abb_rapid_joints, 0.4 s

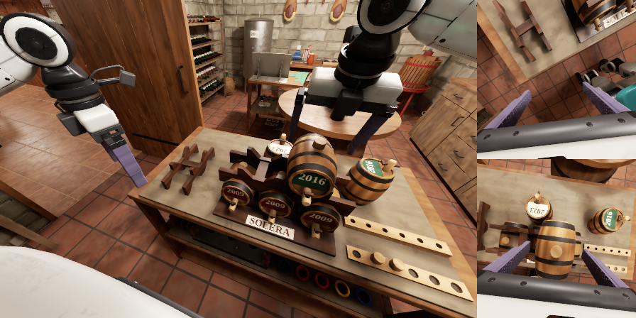R joints 106 18 -81 86 90 -99 68, 520 -52 322, 26 0 -96, -1 -100 0, 128. L joints 102 86 -77 122 105 -111 18, 320 390 269, 0 0 -100, -34 -94 0, 128. Torso joints 399. Base. Head 20 42. Camera 149 29 555, 70 25 -67, 34 -94 0
T_ROB_R: MoveAbsJ [106.4,18.1,-81.4,85.6,90.4,-98.9,67.9], vmax, fine, tool0;
T_ROB_R: g_MoveTo 128.0;
T_ROB_L: MoveAbsJ [101.8,86.0,-76.6,121.7,104.6,-110.6,18.4], vmax, fine, tool0;
T_ROB_L: g_MoveTo 127.9;
Set_torso [399.3];
Set_base [0.0,0.0,0.0];
Set_head [20.0,42.1];

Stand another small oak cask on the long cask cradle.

T_ROB_R: MoveAbsJ [110.1,16.6,-79.4,79.3,92.1,-103.3,60.9], vmax, fine, tool0;
T_ROB_L: g_MoveTo 128.0;
Set_base [0.2,-0.1,0.0];
